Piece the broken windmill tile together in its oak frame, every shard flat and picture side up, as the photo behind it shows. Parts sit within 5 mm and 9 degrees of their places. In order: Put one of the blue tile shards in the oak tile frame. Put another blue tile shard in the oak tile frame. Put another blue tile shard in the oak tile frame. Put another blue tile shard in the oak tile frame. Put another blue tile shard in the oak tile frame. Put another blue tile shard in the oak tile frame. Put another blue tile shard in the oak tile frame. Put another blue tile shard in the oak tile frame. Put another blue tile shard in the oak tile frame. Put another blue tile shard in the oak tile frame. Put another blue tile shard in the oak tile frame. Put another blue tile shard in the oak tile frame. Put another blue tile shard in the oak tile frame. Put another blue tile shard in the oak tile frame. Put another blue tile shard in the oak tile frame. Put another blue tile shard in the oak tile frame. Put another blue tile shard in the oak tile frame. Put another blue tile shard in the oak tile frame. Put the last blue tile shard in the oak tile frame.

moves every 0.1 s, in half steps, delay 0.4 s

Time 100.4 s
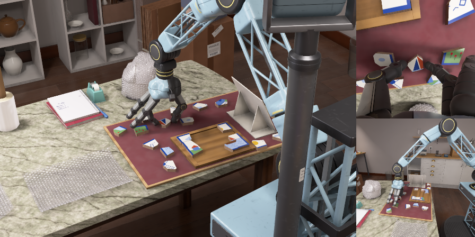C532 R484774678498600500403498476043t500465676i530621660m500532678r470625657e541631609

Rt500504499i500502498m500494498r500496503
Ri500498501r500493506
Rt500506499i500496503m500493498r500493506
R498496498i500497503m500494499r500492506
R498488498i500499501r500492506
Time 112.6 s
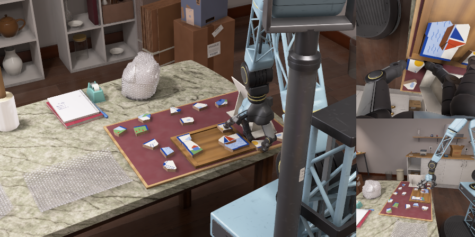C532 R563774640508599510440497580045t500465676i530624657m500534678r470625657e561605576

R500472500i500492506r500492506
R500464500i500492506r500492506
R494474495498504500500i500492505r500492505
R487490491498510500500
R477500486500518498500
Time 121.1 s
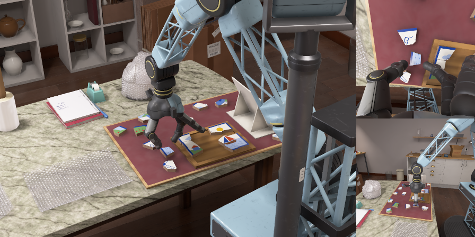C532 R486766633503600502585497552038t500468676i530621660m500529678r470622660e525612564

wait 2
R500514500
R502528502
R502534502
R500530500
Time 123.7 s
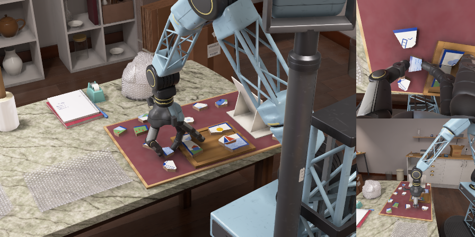C532 R486774633502600501586497551028t500473676i530614666m500525678r470617663e522615568

R542490498500460500500i500498502r500499500
R563494496500438500500i500496503r500500499
R577494498500426500500i500496502r500499500
R579496498500424500500i500499500r500496502
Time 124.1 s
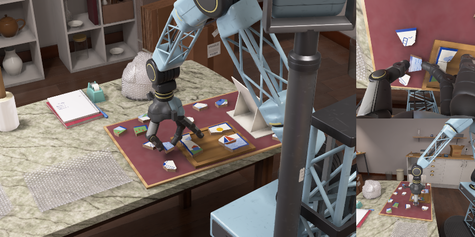C532 R488768633502600502583497555028t500473676i530614666m500525678r470610668e526612565

R577498498500424500500i500499500
R575498497500426500500i500496502
R575500496500428498500
R575502497500428498500
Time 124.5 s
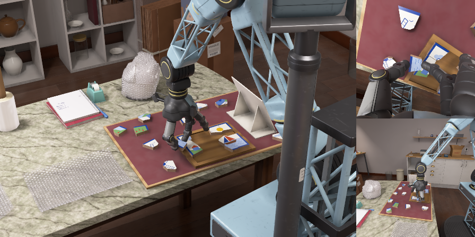C532 R502766632501600503549497587028t500473676i530610669m500525678r470608669e539607567

R573504497498428498500
R568504499500434500500
R553504497500450500500
R534504497500468498500
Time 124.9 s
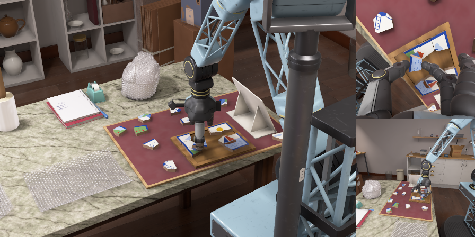C532 R518766631500600503494497600028t500473676i530607670m500525678r470606671e552604569

R514502501500484498500
hold
R500500500
R500500500500500500500
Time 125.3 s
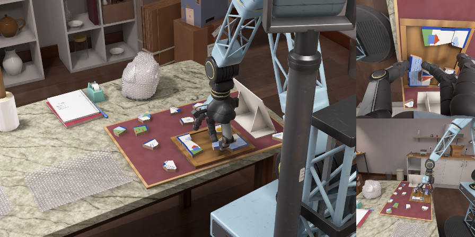C532 R531767630499600502452497588028t500473676i530606670m500525678r470605671e559603570

hold
hold
hold
R502504500
R504508500
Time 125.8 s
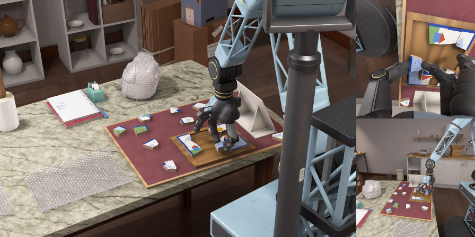C532 R532768630499600502448498586028t500473676i530606670m500525678r470605671e560603570

R504512500
R502514498
R500512498
R500508500
R504504500502498500500
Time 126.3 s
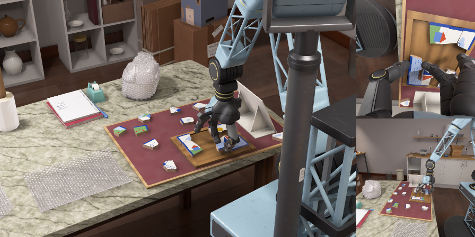C532 R532769631499600502448497586028t500473676i530606670m500525678r470605671e559603571

R506502499
R506500499500500500500
hold
hold
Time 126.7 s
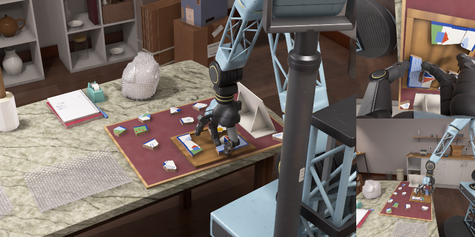C532 R533771630499600503448497585028t500473676i530606670m500525678r470605671e559604573

hold
Rt500502499m500496499
Rt500499500m500499500
Rm500501500
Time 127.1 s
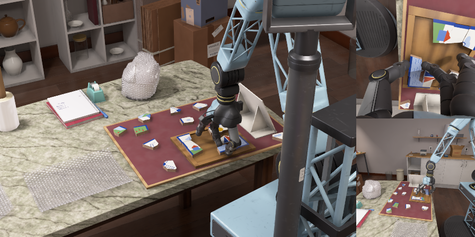C532 R533771630499600503448497585028t500473676i530606670m500525678r470605671e559604573

Rt500499500
Rt500499500m500501500
Rt500498500m500501500
Rt500497500i500509494m500503500r500509494
Rt500498500i500513492r500513492
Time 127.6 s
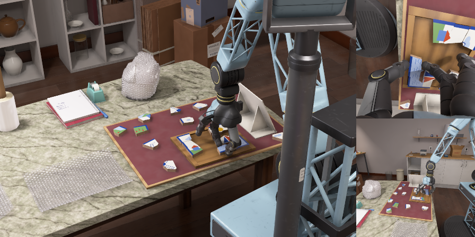C532 R533771630499600503448497585031t500472676i530606670m500526678r470605671e559604573

Ri500513491r500513491
Ri500510492r500511492
Ri500505495r500507494
Ri500508493
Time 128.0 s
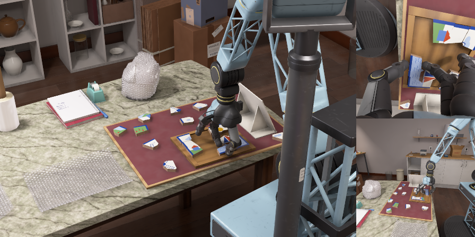C532 R533771630499600503448497585035t500470676i530613666m500528678r470612666e559604573

Ri500509492
Ri500505496r500503497
Ri500503497
R500496500t500497500i500501499m500503500
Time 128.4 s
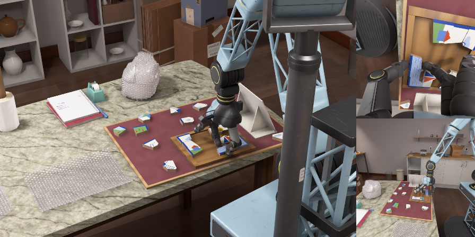C532 R533771630499600503448497585036t500469676i530619662m500529678r470623659e559604573

R500490500t500494500m500506500
R500482500t500492500m500508500
R500474500
R489474505500508500500
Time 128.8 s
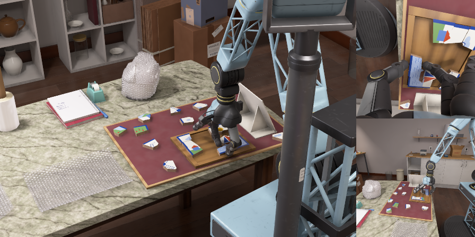C532 R533771630499600503448497585037t500469676i530624657m500529678r470622659e559604572

R473484513500520500500
R447494525500538500500
R426496537498556500500
R409494545498566500500
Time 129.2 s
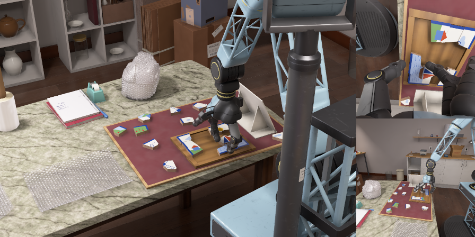C532 R533766631499600503450497586051t500462676i530625657m500537678r470622659e560602568

R403496548500572500500
R401498548500574500500
R398500550500576502500
R396500554502576502500
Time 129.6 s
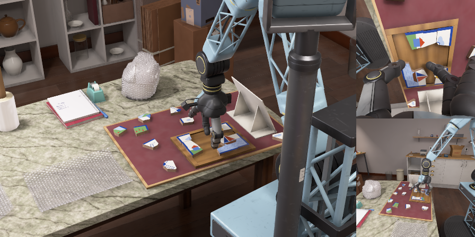C532 R518765638500600502486498599053t500461676i530625657m500537678r470622659e550605572

R394500554502578500500
R392502553500580500500
R394504554500580502500
R398504550502576502500
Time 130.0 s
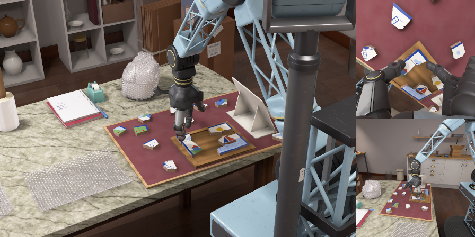C532 R496764650502600502543498590053t500461676i530625657m500537678r470622659e533613577

R409504545502568500500
R432506533502550500500
R458506522502532502500
R483502510502514502500
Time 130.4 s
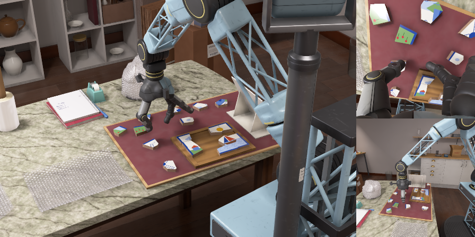C532 R473765662503600501586497550053t500461676i530625657m500537678r470622659e514625580

R496500504
hold
hold
R500500500500500500500
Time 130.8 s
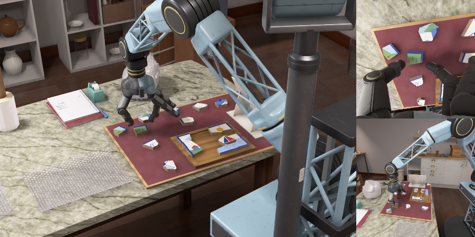C532 R462766667503600501597497525053t500461676i530625657m500537678r470622659e505633581

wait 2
R502514500
R502528500500502500500
R502536502
R502532502
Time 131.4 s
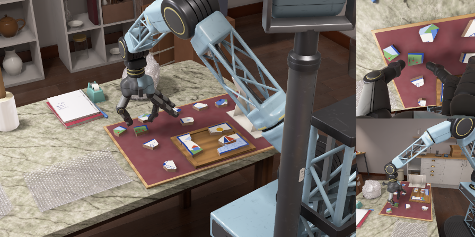C532 R462766667503600501597497525053t500461676i530625657m500537678r470622659e505633581

R502522500
R500512500
R500506500
hold
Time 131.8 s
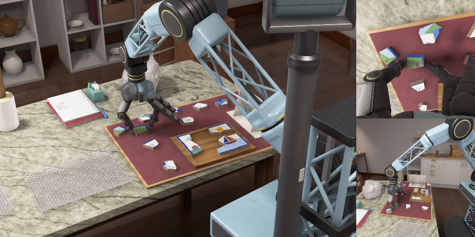C532 R463772668503600501597497524053t500461676i530625657m500537678r470622659e504636584

hold
Rt500502500m500498500r500502498
Rt500506500m500494500
hold
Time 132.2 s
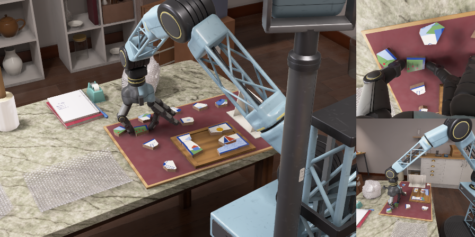C532 R462774667503600501597497524053t500461676i530625657m500537678r470622659e503637584

R502502500500500500500t500506500m500494500r500503497
Rt500501500m500499500
Rt500504499i500498502m500495499r500502498
R502500500t500505498i500494505m500494498r500498501
R502494500t500506498i500493506m500493498r500496503
R500486500i500493506r500496503
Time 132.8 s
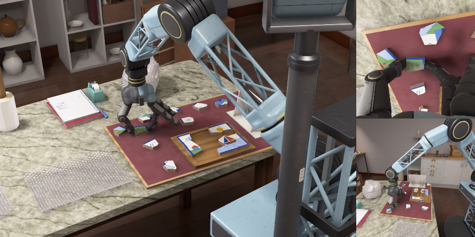C532 R462774667502600501597498524045t500464677i530625657m500532679r470621660e503636584

R498472500t500505499i500492506
R500464498500498500500r500501499
R509470493500486500500i500496503
R518486486500470500500i500496503
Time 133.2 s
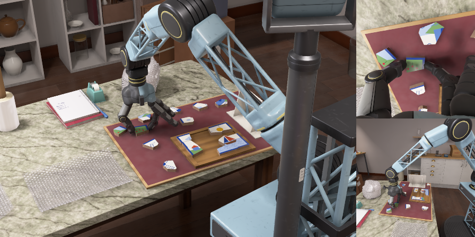C532 R463773667502600501597497524043t500465676i530619661m500532678r470614666e504636584

R528496477500450500500
R539494470500432498500
R548494463502418498500i500499500r500504497
R550496459502410500500
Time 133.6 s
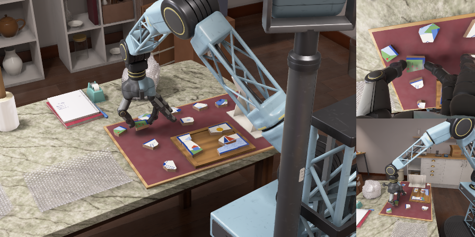C532 R464767666502600501595497532043t500465676i530613667m500532678r470610669e507632582

R553496455500406500500
R555496455500406498500i500497502
R553496457502408498500
R552496459502410500500
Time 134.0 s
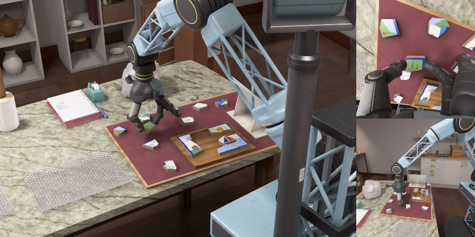C532 R473767659502600503565496576043t500465676i530609669m500532678r470610669e519623581

R550498461500412500500
R550500461500414500500
R548500461500416500500
R548498463500418500500
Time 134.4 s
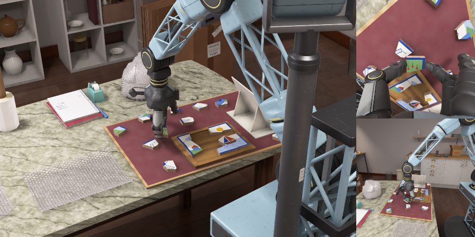C532 R484766650500600505499495600043t500465676i530607670m500532678r470610669e533614579

R548500465500418500500
R548502463500418500500
R546502462500420500500
R546500464500420500500
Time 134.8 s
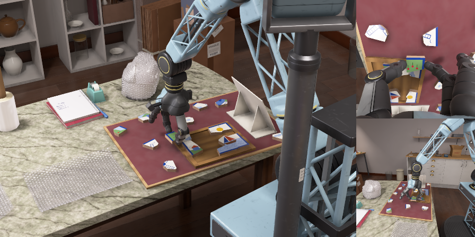C532 R495766641497600505438494578043t500465676i530606671m500532678r470610669e546609578

R546502464498418500500
R546502466498422502500
R541502468500428502500
R533502475500444500500
